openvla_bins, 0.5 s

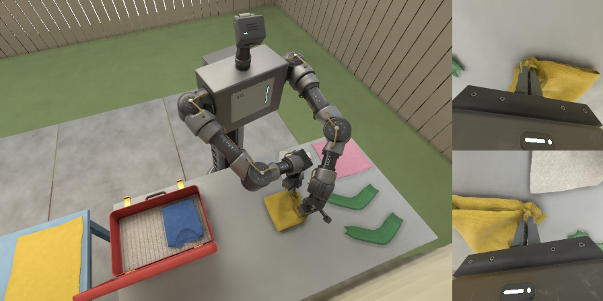R 353 215 1184, 18 71 68, 78 -52 33, 4. L 396 317 1113, 3 57 82, -94 30 -17, 3. Base. Camera 1146, -3 -57 -82

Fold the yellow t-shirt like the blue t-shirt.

120 134 124 129 132 133 5 117 134 124 128 132 133 3 128 128 129
